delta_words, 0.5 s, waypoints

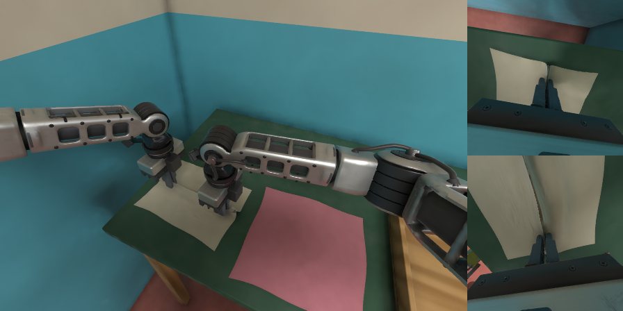R -26 463 291, 0 100 0, 49 0 87, 6. L -176 463 376, 0 100 0, 49 0 87, 3. Base. Camera 476, 0 69 72, 100 0 0

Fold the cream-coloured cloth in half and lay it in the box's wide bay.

R right 2 up 55 near 15 tipaway 4 cw 9 close 6 L right 15 up 55 away 7 tipaway 4 cw 8 open 2 B500500500
